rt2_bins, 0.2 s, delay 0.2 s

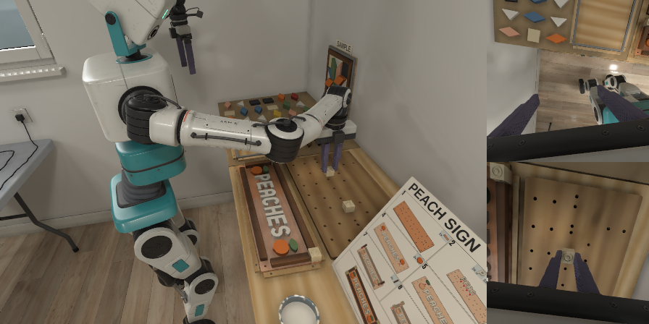R 586 -256 52, 0 0 -100, 96 -28 0, 27. L 289 341 321, 0 0 -100, 0 -100 0, 128. Base. Camera 30 -865 635, 30 77 -56, 91 -41 -8

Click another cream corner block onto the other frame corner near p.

0 104 151 130 128 128 128 226 128 128 128 128 128 128 0 128 128 128
